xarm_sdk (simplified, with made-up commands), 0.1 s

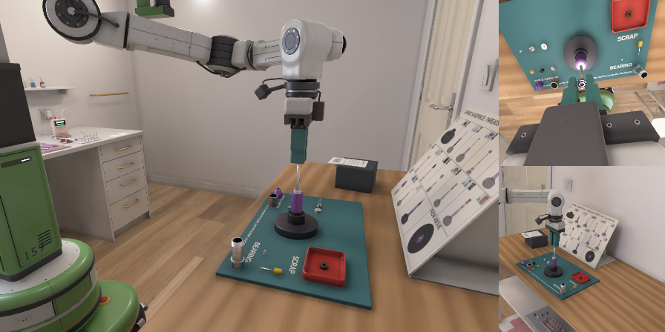R 875 6 180, 0 0 -100, 1 -100 0, 15. Base. Camera 965 -584 340, -31 90 -29, 95 32 0
arm.set_servo_cartesian([874.5, 5.8, 180.2, 179.8, -0.1, 0.3])
arm.set_gripper_position(137)
base.move(0.0, 0.0, 0.0)

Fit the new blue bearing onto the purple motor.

arm.set_servo_cartesian([874.5, 6.9, 177.6, 179.9, -0.2, 0.4])
arm.set_gripper_position(102)
